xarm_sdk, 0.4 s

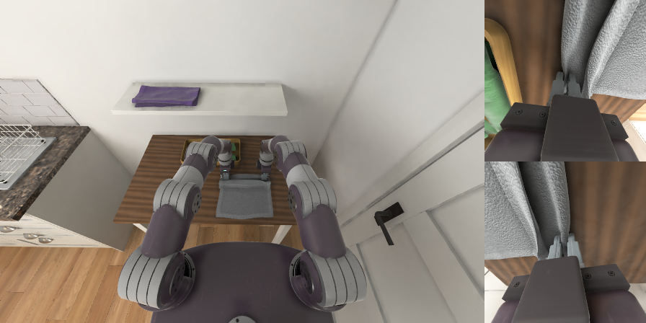R 558 -120 18, -8 0 -100, 100 0 -8, 13. L 558 87 19, -9 0 -100, -100 1 9, 11. Base. Head 0 52. Camera 18 0 846, 61 0 -79, 0 -100 0
right.set_servo_cartesian([557.6, -120.1, 18.0, -175.3, 0.0, 90.0])
right.set_gripper_position(122)
left.set_servo_cartesian([557.6, 86.8, 18.8, 175.0, 0.2, -90.6])
left.set_gripper_position(97)
base.move(0.0, 0.0, 0.0)
head.move(0.0, 52.1)

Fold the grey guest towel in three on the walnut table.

right.set_servo_cartesian([558.3, -120.2, 16.3, -175.4, 0.0, 90.0])
right.set_gripper_position(68)
left.set_servo_cartesian([556.5, 87.5, 16.5, 174.6, 0.2, -90.6])
left.set_gripper_position(52)
base.move(0.1, 0.0, 0.0)
